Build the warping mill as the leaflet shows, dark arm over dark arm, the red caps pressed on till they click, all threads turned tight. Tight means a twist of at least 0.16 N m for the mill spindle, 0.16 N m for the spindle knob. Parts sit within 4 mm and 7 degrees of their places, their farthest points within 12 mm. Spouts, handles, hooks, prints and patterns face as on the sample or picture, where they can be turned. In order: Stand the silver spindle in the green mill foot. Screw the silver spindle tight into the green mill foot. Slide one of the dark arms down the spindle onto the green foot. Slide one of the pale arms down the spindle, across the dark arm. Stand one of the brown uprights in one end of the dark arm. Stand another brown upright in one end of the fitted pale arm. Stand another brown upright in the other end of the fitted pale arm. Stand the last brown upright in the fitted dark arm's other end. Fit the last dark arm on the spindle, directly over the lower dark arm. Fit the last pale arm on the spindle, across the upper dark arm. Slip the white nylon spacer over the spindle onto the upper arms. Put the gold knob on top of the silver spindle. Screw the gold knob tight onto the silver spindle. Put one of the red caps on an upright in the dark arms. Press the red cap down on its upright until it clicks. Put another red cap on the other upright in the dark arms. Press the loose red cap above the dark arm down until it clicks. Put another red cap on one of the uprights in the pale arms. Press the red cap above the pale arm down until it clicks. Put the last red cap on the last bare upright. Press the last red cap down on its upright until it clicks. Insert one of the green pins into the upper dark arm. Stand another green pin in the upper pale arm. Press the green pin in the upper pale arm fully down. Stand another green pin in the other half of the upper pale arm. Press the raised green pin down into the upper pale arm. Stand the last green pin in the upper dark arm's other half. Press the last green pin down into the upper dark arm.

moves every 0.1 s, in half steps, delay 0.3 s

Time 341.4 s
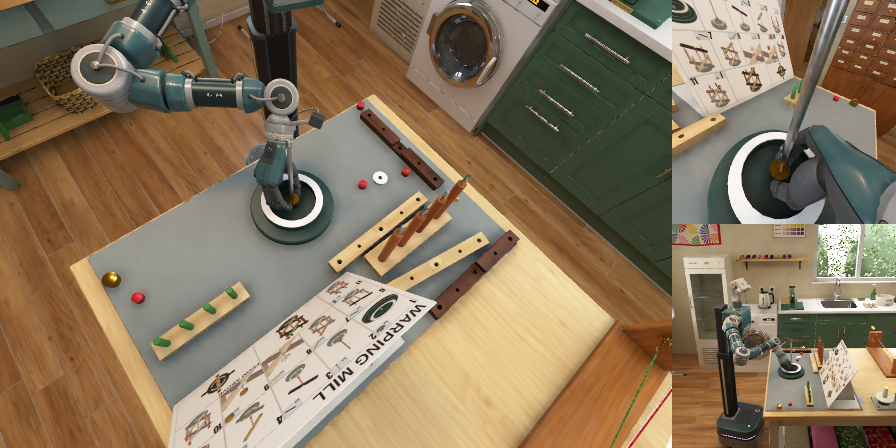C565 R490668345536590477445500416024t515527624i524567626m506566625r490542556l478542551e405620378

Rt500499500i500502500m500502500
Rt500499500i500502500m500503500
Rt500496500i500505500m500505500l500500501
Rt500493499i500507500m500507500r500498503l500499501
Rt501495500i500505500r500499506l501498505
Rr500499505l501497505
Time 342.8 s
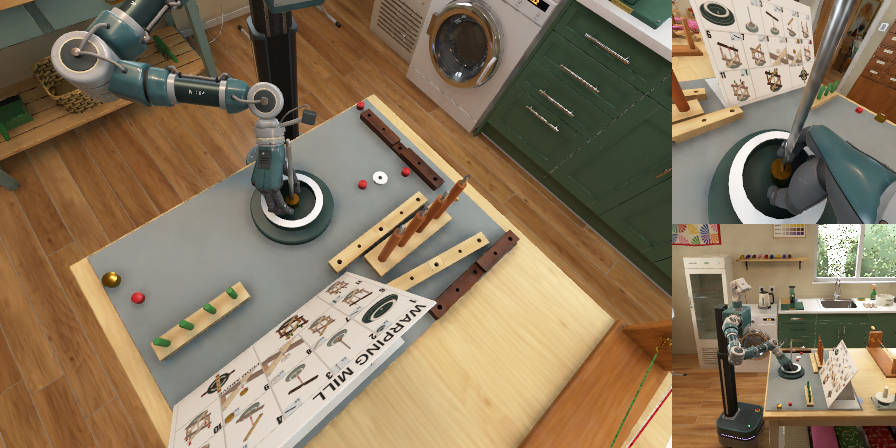C565 R491668345541591490475500403041t515519625i524575626m506575625r490540564l478540559e395615382

R502496496498438500500e500452494
R502496496498448500500
R502498498500452500500e512476488
R502498498500454500500
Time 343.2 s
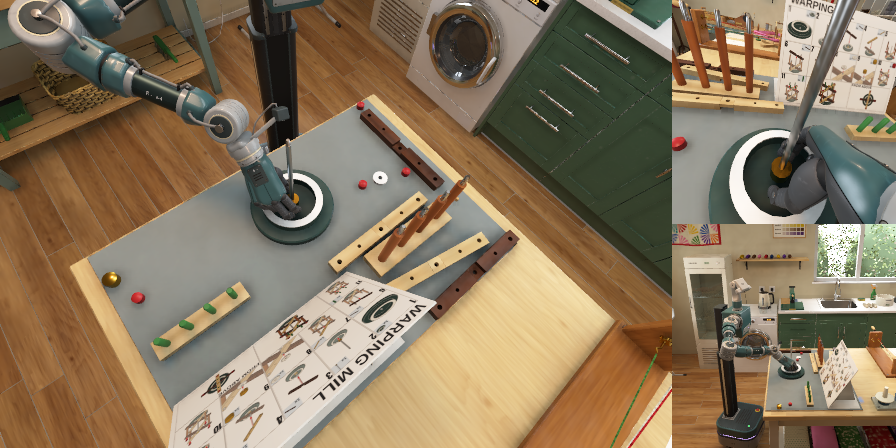C565 R490669345539591516537501407041t515519625i524575626m506575625r490540566l478539559e387603386

R504496498500452500500
R506498502500444500500
R506498504500438500500
R506498502500434500500
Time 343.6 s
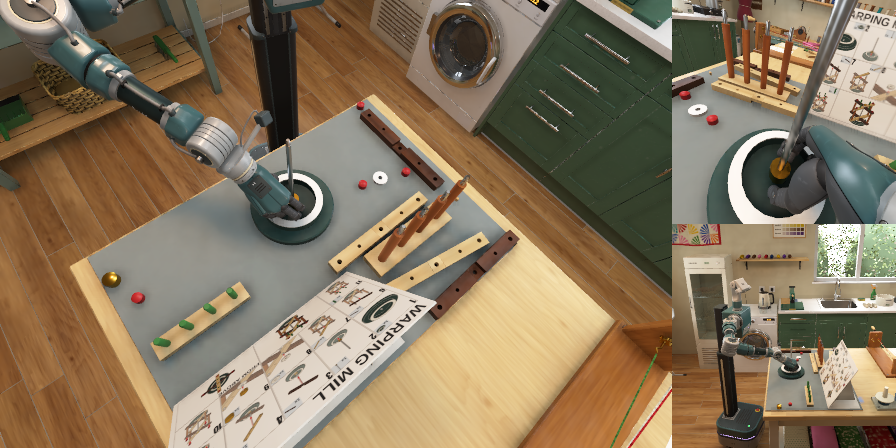C565 R490668344531591528567500426041t515519625i524575626m506575625r490540566l478539559e389598384

R508498502500420500500e570524459
R510498504500404500500e598520450
R512498504500396500500e620518449
R510500506500394500500e630514457
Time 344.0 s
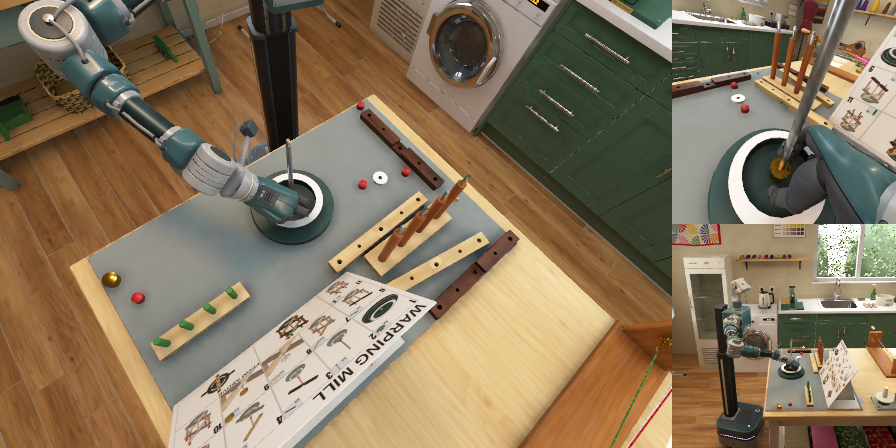C565 R490668343515591539593501462041t515519625i524575626m506575625r490540566l478539559e396603379

R508498506500394502500e639506467
R506498508498396502500e633500479
R504498508498410502500e612498490
R502498508498428502500e586496495
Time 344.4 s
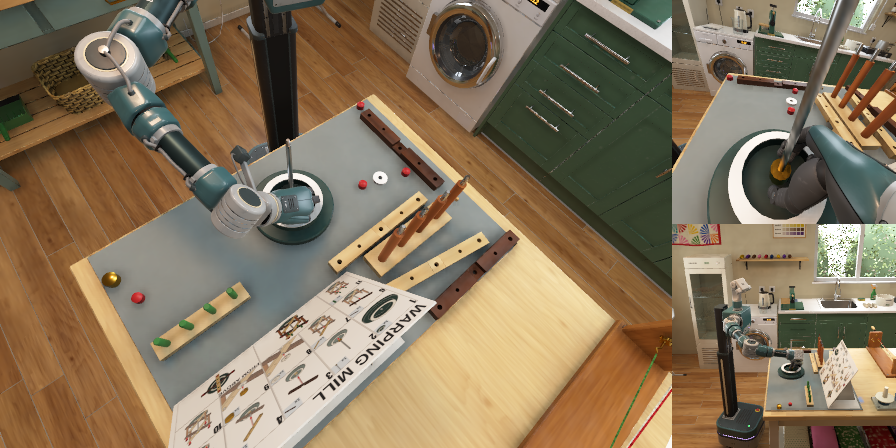C565 R491668343486591539594500535041t515519625i524575626m506575625r490540566l478539559e420607368

R498498504498458504500
R498498502
hold
R500500502500500500500
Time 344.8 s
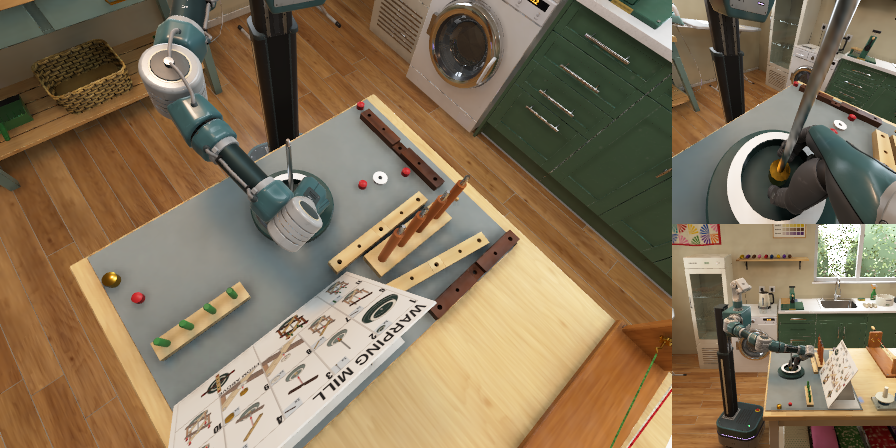C565 R492668344465591522552500585041t515519625i524575626m506575625r490540566l478539559e443606365

hold
hold
R500498504t500503500i500496500m500498501
Rt500506500i500494500m500496501
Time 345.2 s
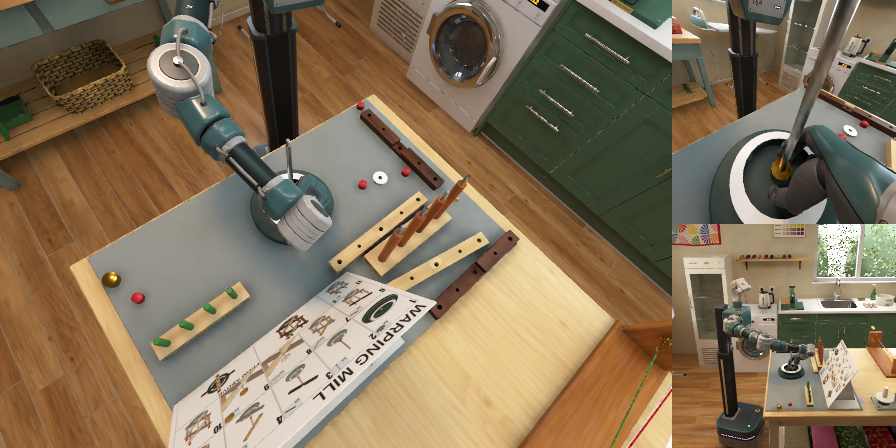C565 R491668343463591519546500589041t515519625i524575626m506575625r490540566l478539559e445606365

Ri500494500m500495500
Rt500505500i500494500m500494500
Rt500505500i500494500m500494500
Rt500505500i500493500m500495500
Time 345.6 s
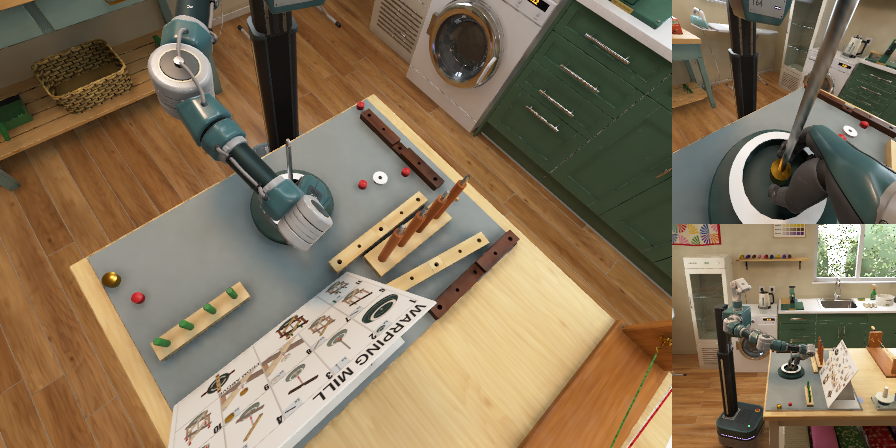C565 R491668344463591519546500589036t515521625i524572626m506573626r490540566l478539559e445606365

Rt500503499i499497499m500498499
Rt501510497i499495498m500496498r500500498l501500499
Rt501517495i498492497m500493497r500500497l501500497
Rt501518495i499491497m500492497
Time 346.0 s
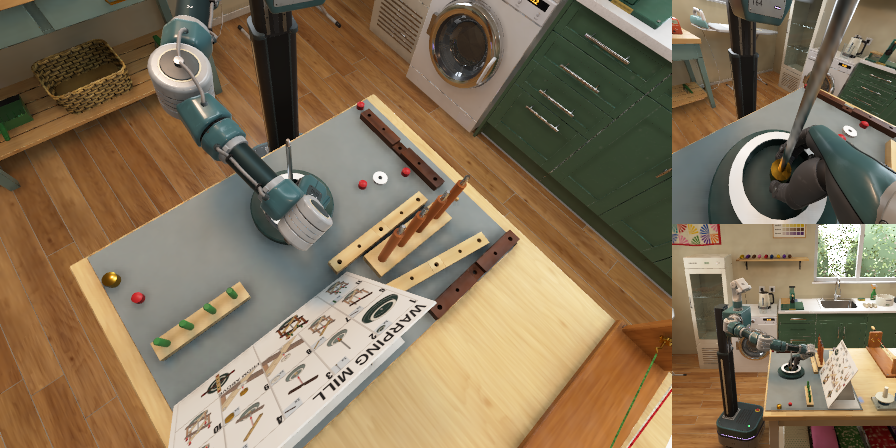C565 R491668344463591519546500589027t515525625i525566626m506568626r490540566l478539559e445606365

R502498502498502500500i498490497m500491496r500500497l501500497
R500498502498524500500t502517495r500500497
R498498500500550500500m499491497l500500498
R496498498500576498500r500500497l500500498
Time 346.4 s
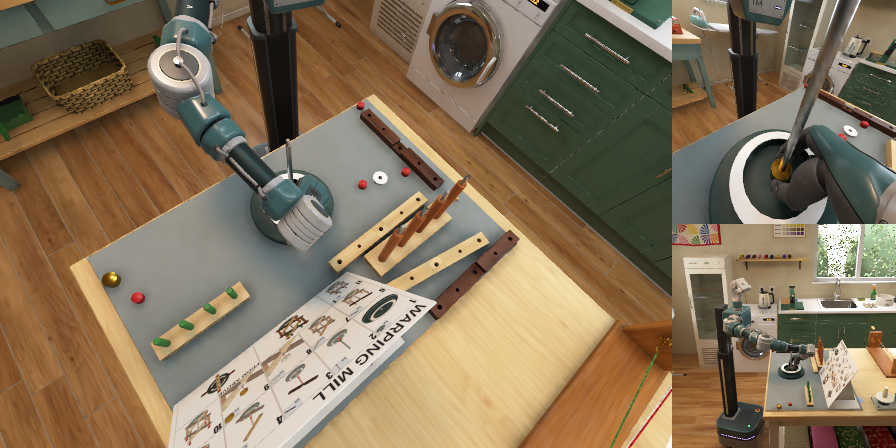C565 R491668344463591519547500589025t515527624i524566625m507567625r490540563l479539557e445606365

R494500498500596498500e388502512
R492498500500604500500r500501497l500501498
R492498500498606500500
R492500502498606498500e372488547
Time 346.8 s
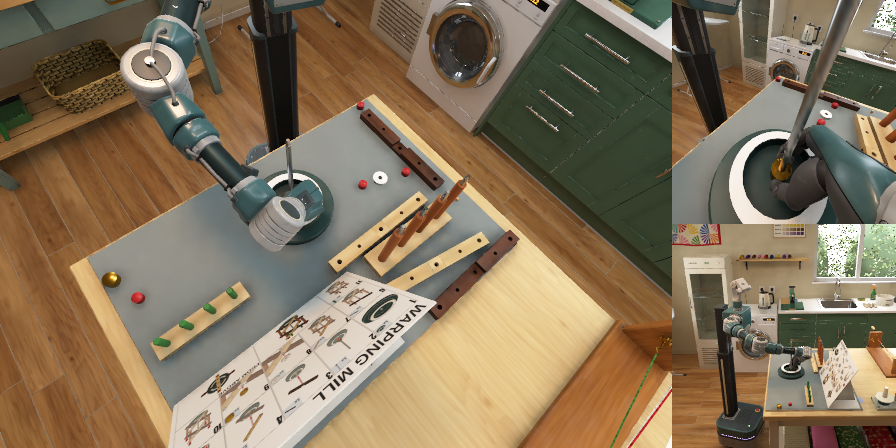C565 R491668344474591533579501561024t515527624i524566625m506567625r490540560l479539554e434607366

R492498504500606498500r500501499l500501499e382478555
R492498504500592500500e412478547
R494500506498574500500e439474536
R496500506498564500500r500501499l500501499e459466526
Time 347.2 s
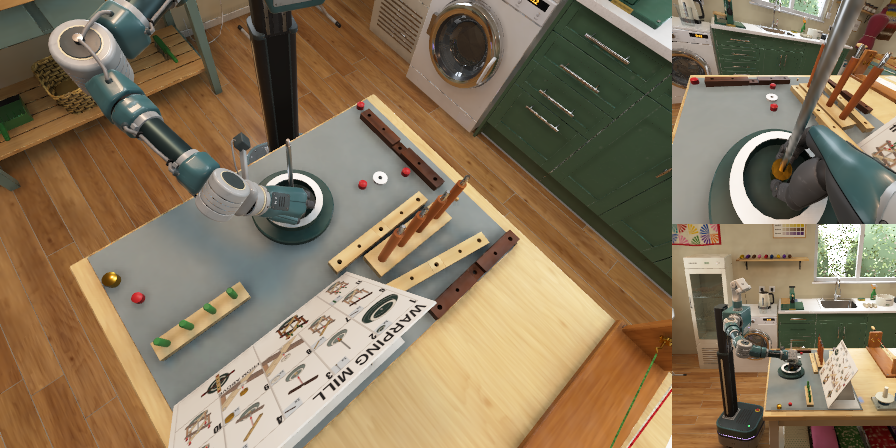C565 R491668344505591541599501487024t515527624i524566625m506567625r490541558l479540552e407605373

R496500506500558498500
R496500506500552500500
R496500508500546500500
R498500508500544500500
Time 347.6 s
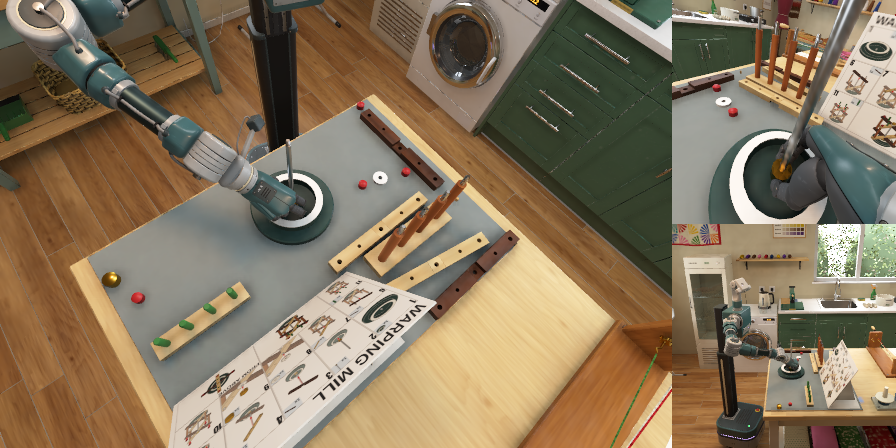C565 R491668344526591532578500437024t515528624i524566625m506567625r490542557l478542551e392599382

R498500508500544500500e487528515
R498500510500554502500e487548515
R498500510500564502500e496560510
R498500510500570500500e512554500
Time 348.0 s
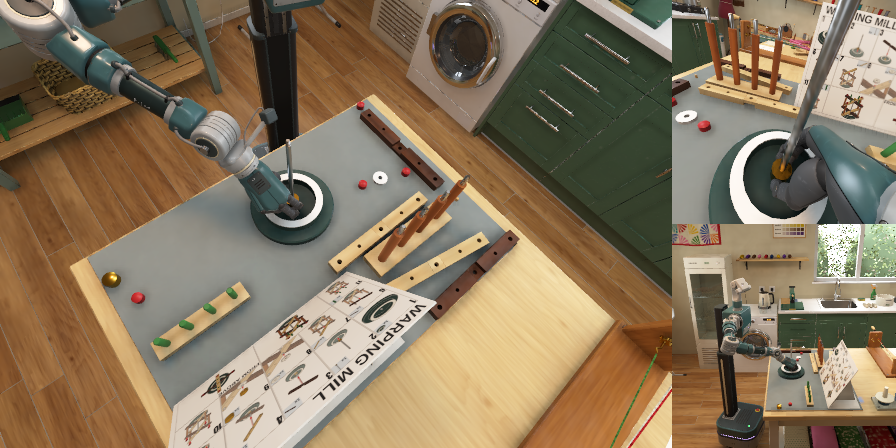C565 R491668344536591522552500415024t515528624i524566625m506568625r490542556l478542551e388596384

R500500510500584500500e535550481
R502500512500596500500e567550461
R502498512498590500500e578548457
R502498510498574502500e577540463
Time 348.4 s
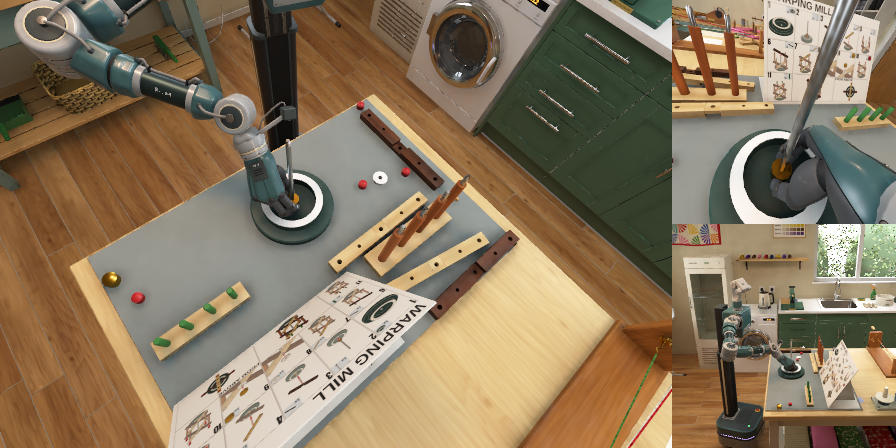C565 R491668345542591503507501400024t516528624i524567626m506568625r490542556l478542551e388607386

R502498508500546502500e553522476
Re522508491
hold
hold
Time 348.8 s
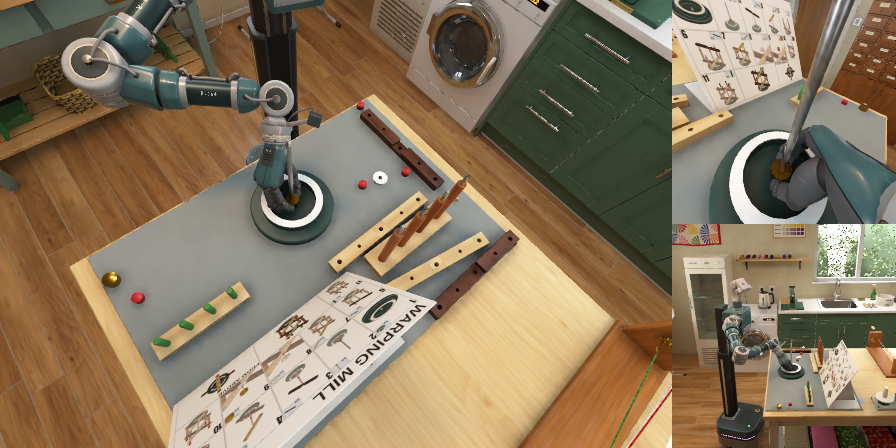C565 R491668345537590478449500414024t515528624i524567625m506568625r490542556l478542551e402617378

Rt500510498i499493499m500494498r500501500
Rt500502500i500499500m500499500r500501500
Rt500499500i500501500m500501500r500499500
Rt500499500i500502500m500502500r500499500
R500500504500500500500t500498500i500502500m500502500
Rt500498500i500502500m500502500
Rt500494500i500506500m500505500r500499502l500499502
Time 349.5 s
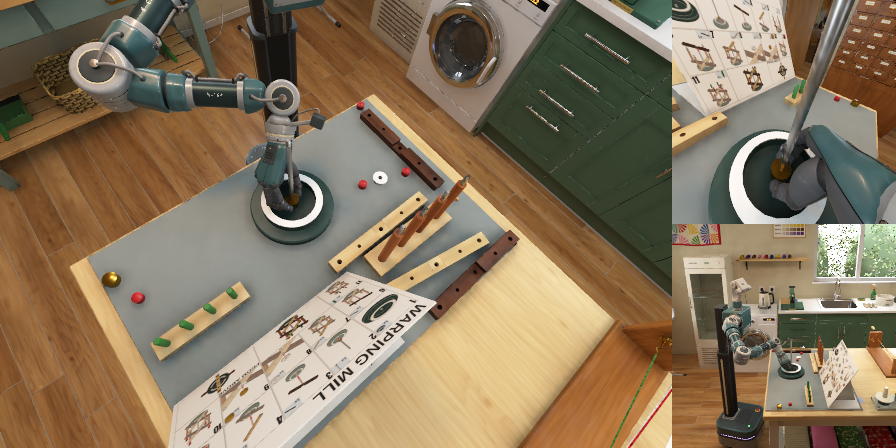C565 R491668345536591477446500416028t516526624i524569626m506569626r490542556l478542551e405618377

R502498504t500494500i500505499r500499504l500499503
Rl501498506
Rr500499506l500499504
Rl500500503
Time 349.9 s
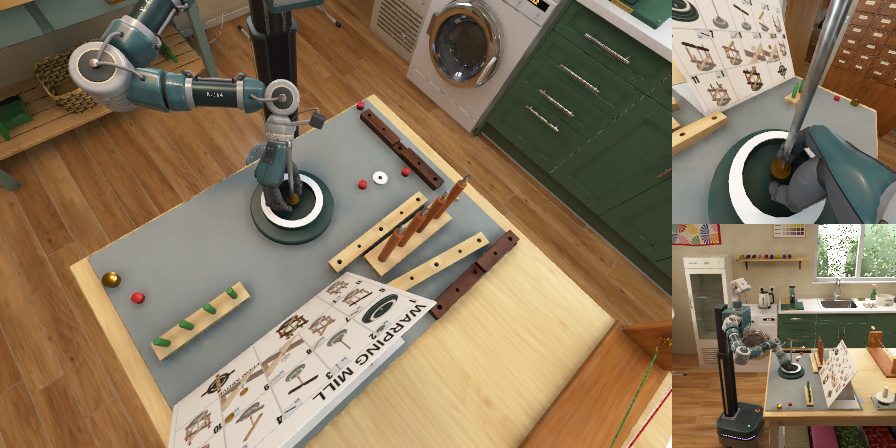C565 R491668345536591477446500416036t515522624i524573626m506573626r491541557l478541552e405618377

Rr500500504l500500502
R500500500500490500500r499500503l501499503
R498498498500466500500
R496498496500440500500
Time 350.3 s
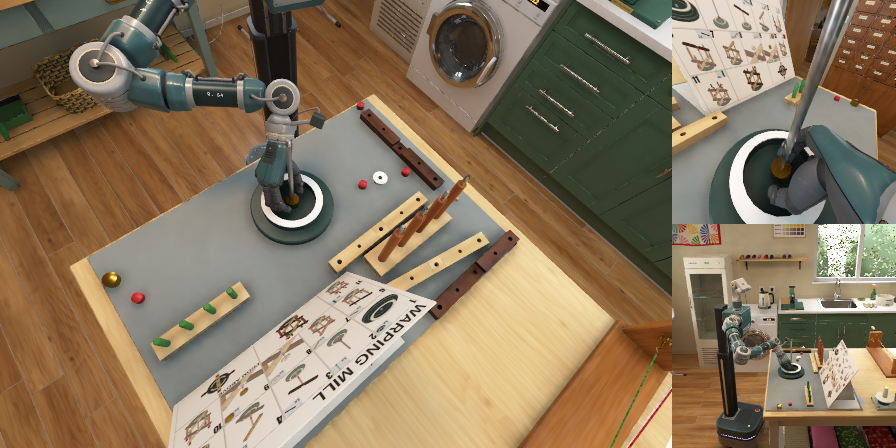C565 R491668345536591477446500416041t515519624i524575625m506575626r491540564l478540557e405618377

R496498496500416500500
R498500498500406502500e426452543
R500498498500416500500e451448528
R502496496500428498500
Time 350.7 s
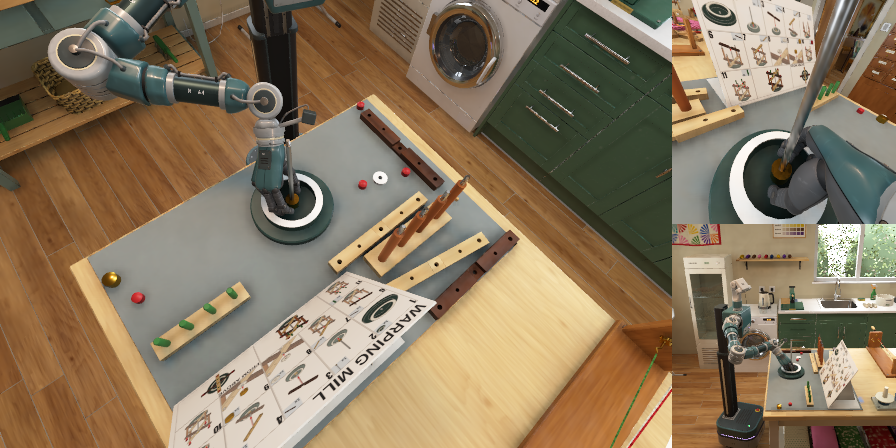C565 R491668345541591490475501403041t515519624i524575625m506575626r490540566l479539559e397615381

R504496496500434498500
R502498498500442500500e498466496
R502498498498450500500e510466488
R502498498498452500500
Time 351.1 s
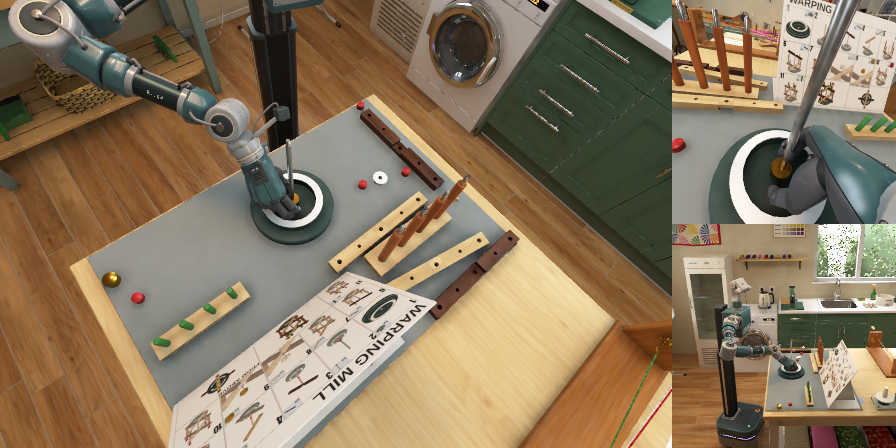C565 R490668345539591515535501406041t515519624i524575625m506575626r490540566l479539560e387605387

R504498500500452500500
R504498500500448500500
R506498502500440500500
R506498504500436500500
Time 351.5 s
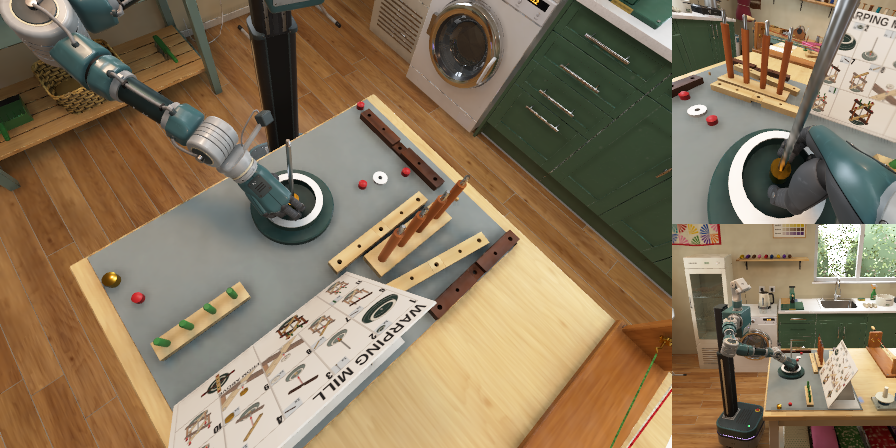C565 R490668344531591528567500426041t515519624i524575625m506575626r490540566l479539560e388600385

R508498504500428500500e559522464
R508498502500412500500e584518453
R510496502500398500500e614520446
R510498504500394500500e628518451
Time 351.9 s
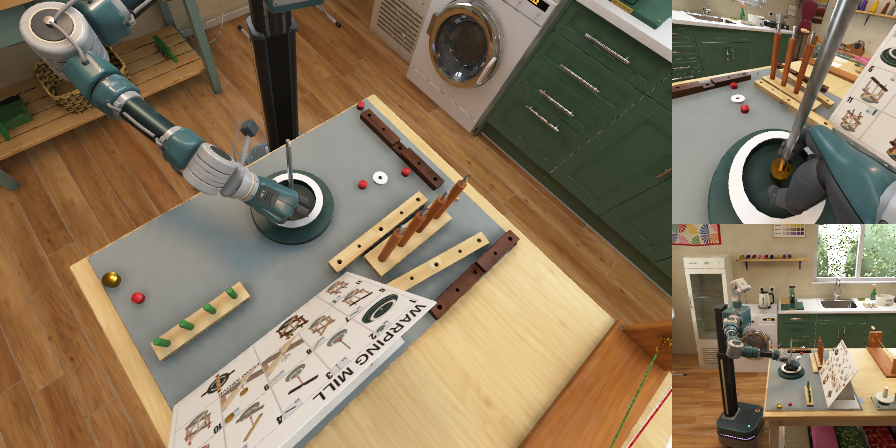C565 R490668344515591539592501462041t515519624i524575625m506575626r490540566l479539560e395603380

R510498508500394500500e635508461
R508498508498394502500e639502471
R506498508498402502500e629500481
R504498508500418502500e598498496
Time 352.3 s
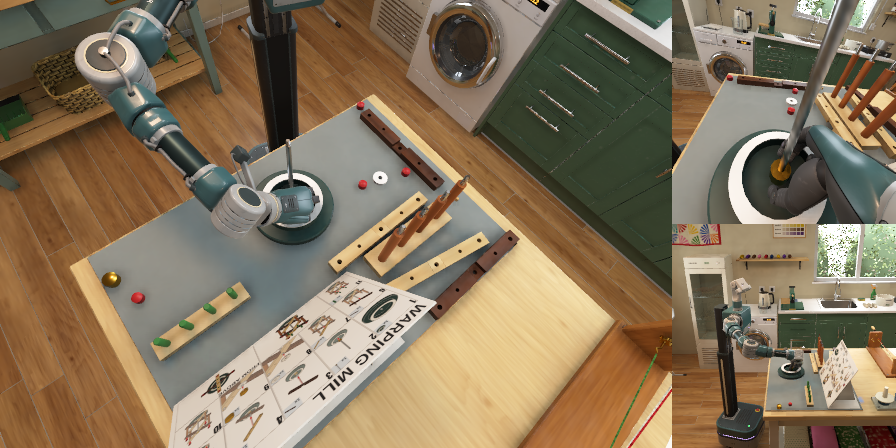C565 R491668343486591540594500535041t515519624i524575625m506575626r490540566l479539560e417607370

R500498506498444504500e564498500
R498500504498472504500
hold
hold
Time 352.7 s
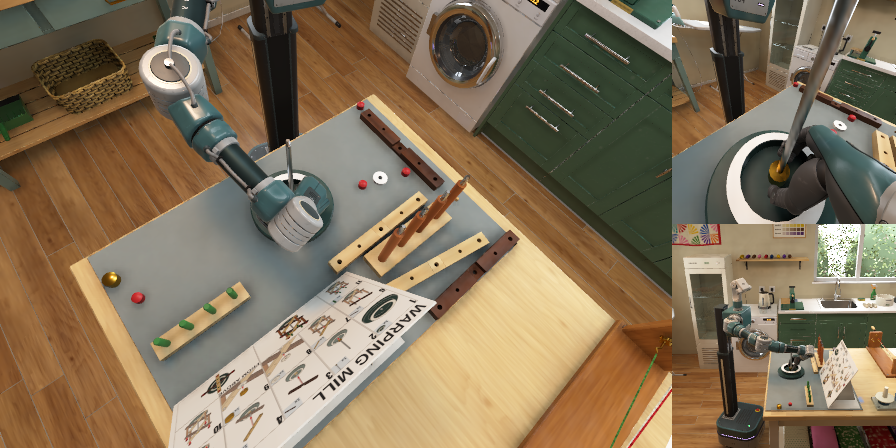C565 R492668344465591522553499585041t515519624i524575625m506575626r490540566l479539560e441607365

hold
Rt500505500i500496500m500494499
hold
Ri500496500m500494500
Rt500504500i500496500m500495500
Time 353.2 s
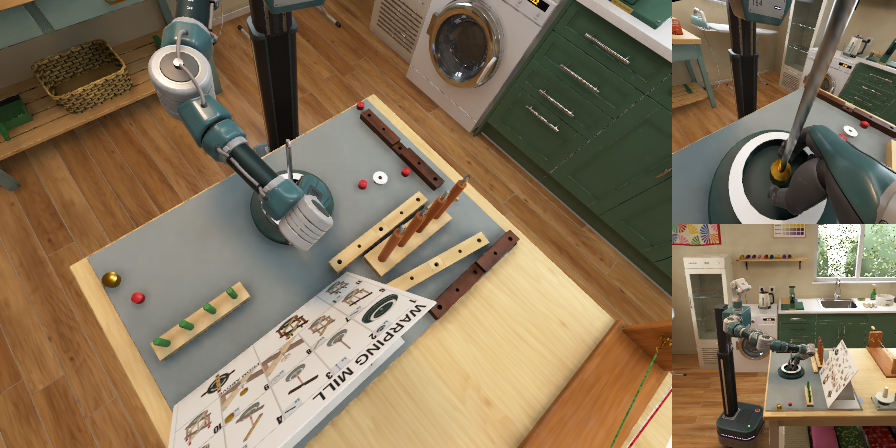C565 R491668344462591519546500589041t515519624i524575625m506575626r490540566l479539560e445607365

Rt499504500i500496500m500496500
Ri500496500m500495500
Rt500499500i500496500m501500500
Ri500496501
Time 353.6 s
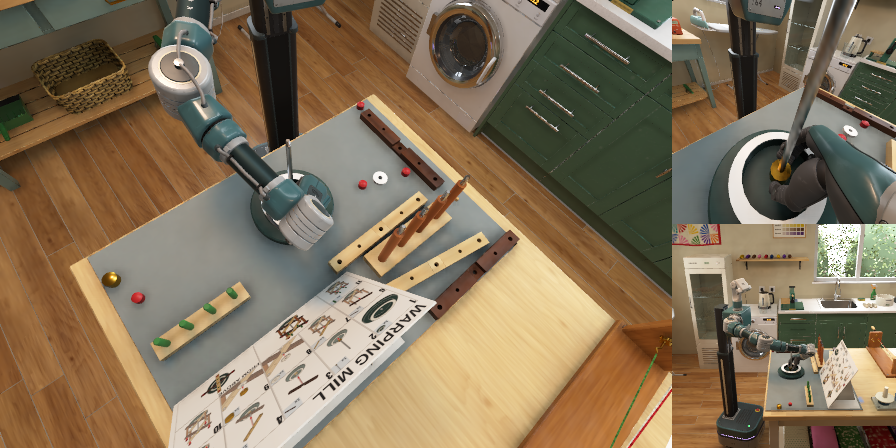C565 R492668344462590519546501589030t516524624i524570625m506568625r490540566l479539560e445607365

Rt500502499i499500500m500498499
Rt500509498i499498499m500495498r500501499l500500499
Rt501514497i499495498m499492498r500500497l500500497
Rt501514497l501500497
R500498502500512500500r500500497
